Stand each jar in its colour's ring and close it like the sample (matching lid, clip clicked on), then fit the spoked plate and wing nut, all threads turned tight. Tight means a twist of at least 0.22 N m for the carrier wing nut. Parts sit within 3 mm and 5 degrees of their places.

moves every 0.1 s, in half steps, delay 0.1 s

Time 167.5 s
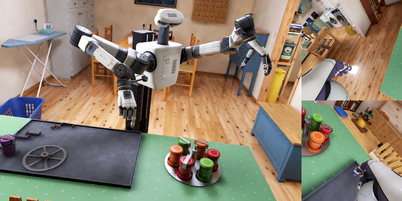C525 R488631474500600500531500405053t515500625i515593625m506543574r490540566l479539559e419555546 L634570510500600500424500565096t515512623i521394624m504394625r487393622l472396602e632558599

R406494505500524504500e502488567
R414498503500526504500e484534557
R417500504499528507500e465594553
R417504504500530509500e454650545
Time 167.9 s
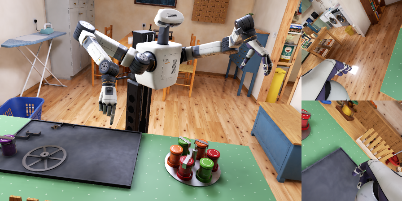C525 R468629475497600500514500401053t515500625i515593625m506543574r490540566l479539559e417554562 L634570510500600500424500565096t515512623i521394624m504394625r487393622l472396602e632558599

R418508504500534511500e463666530
R420510503501536513500e481654511
R426510502502538514500e494606501 Le500502500
R431510502502538514500e501546493
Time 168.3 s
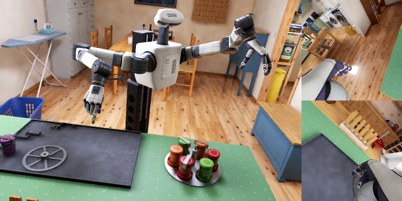C525 R450631476492600501491500400053t515500625i515593625m506543574r490540566l479539559e410585569 L634569510500600500424500565096t515512623i521394624m504394625r487393622l472396602e632558599

R433512502504538514500e500504491
R435512503504538514500e500490489
R435512501504538514500e498486486
R435514501506536513500e498488481
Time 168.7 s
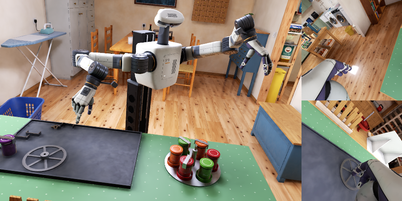C525 R434634477483598507461500408053t515500625i515593625m506543574r490540566l479539559e410590568 L634569510500600500424500565096t515512623i521394624m504394625r487393622l472396602e632558599

R433514502508538512500
R433514502508538512500
R435514501508538512500
R435514501509538511500
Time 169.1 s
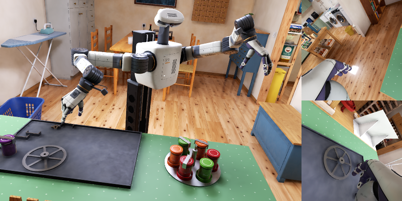C525 R422636477479596516441500419053t515500625i515593625m506543574r490540566l479539559e410588565 L634569510500600500424500565096t515512623i521394624m504394625r487393622l472396602e632558599

R435514501509536509500
R435514501509536509500
R433514502510536509500
R433514502512538508500
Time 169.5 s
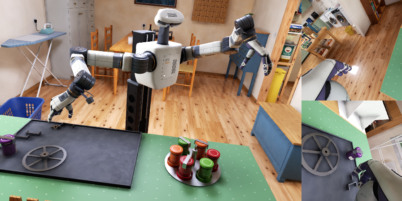C525 R407639478478593529420500441053t515500625i515593625m506543574r490540566l479539559e410585556 L634569510500600500424500565096t515512623i521394624m504394625r487393622l472396602e632558599

R432514500511538506500e504504459
R432514500510538507500e504508461
R431516502511536506500
R431514502513536505500
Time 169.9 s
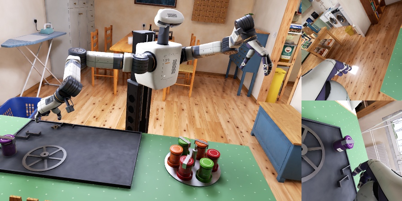C525 R393642478484589542407500465053t515500625i515593625m506543574r490540566l479539559e411586548 L634570510500600500424500565096t515512623i521394624m504394625r487393622l472396602e631558599

R430514501512538503500
R432516500512538503500
R433528502512536503500
R434546503512534501500
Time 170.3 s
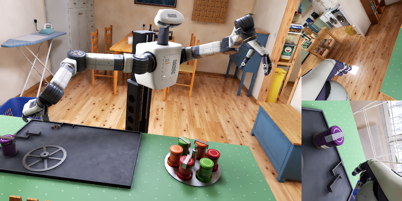C525 R380645479494585552401500488053t515500625i515593625m506543574r490540566l479539559e413587539 L634569510500600500424500565096t515512623i521394624m504394625r487393622l472396602e631558599

R446556502507528501500
R467558499505516502500
R485546500
R494524501
